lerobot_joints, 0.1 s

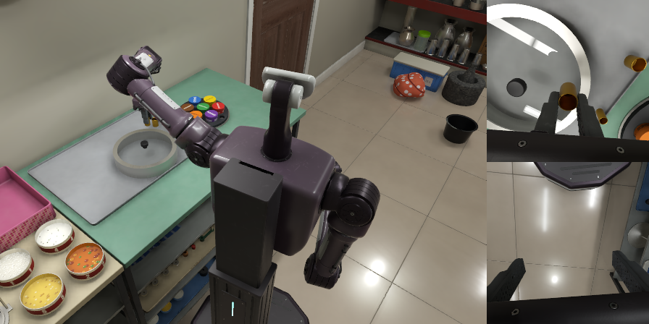R joints -10 -5 -16 118 -22 -111 35, 364 -89 731, 0 0 -100, 0 100 0, 110. L joints 7 125 -37 87 -64 36 6, 302 652 939, 0 0 -100, 97 25 0, 22. Torso joints 633. Base. Camera -653 -243 1851, 67 32 -67, 46 -89 3
{"right_j1.pos": -9.9, "right_j2.pos": -5.2, "right_j3.pos": -15.9, "right_j4.pos": 117.9, "right_j5.pos": -21.6, "right_j6.pos": -111.0, "right_j7.pos": 35.2, "right_grip.pos": 100, "left_j1.pos": 6.8, "left_j2.pos": 125.4, "left_j3.pos": -36.5, "left_j4.pos": 86.6, "left_j5.pos": -63.6, "left_j6.pos": 36.4, "left_j7.pos": 6.3, "left_grip.pos": 20, "t1.pos": 633.4, "forward.pos": 0.0, "left.pos": 0.0, "turn_left.pos": 0.0}

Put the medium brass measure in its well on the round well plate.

{"right_j1.pos": -9.9, "right_j2.pos": -5.2, "right_j3.pos": -15.9, "right_j4.pos": 117.9, "right_j5.pos": -21.6, "right_j6.pos": -111.1, "right_j7.pos": 35.1, "right_grip.pos": 100, "left_j1.pos": 6.7, "left_j2.pos": 125.4, "left_j3.pos": -36.6, "left_j4.pos": 86.5, "left_j5.pos": -63.6, "left_j6.pos": 36.5, "left_j7.pos": 6.2, "left_grip.pos": 14, "t1.pos": 633.4, "forward.pos": 48.4, "left.pos": -22.8, "turn_left.pos": -2.4}
